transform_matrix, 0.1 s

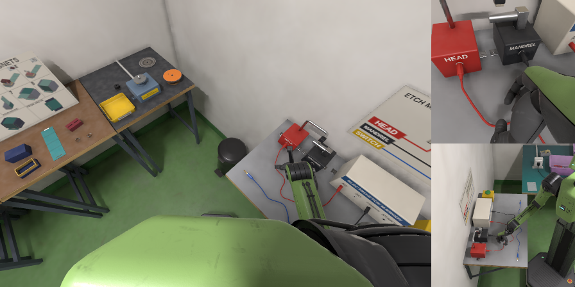R 402 -292 48, 34 35 -87, 16 -94 -32, 16, tips 17 25 106, 17 69 108, 7 43 74, -10 41 66. Base. Camera 115 3 763, 48 2 -87, 4 -100 0
matrix: 0.927 0.158 0.341 0.402 0.030 -0.935 0.353 -0.292 0.374 -0.317 -0.871 0.048; gripper: 0.016; thumb: 0.017 0.025 0.106; index: 0.017 0.069 0.108; middle: 0.007 0.043 0.074; ring: -0.010 0.041 0.066
base: 0.000 0.000 0.000

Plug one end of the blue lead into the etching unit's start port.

matrix: 0.898 0.312 0.310 0.395 0.182 -0.906 0.382 -0.270 0.400 -0.287 -0.871 0.047; thumb: 0.017 0.025 0.107; ring: -0.010 0.040 0.065
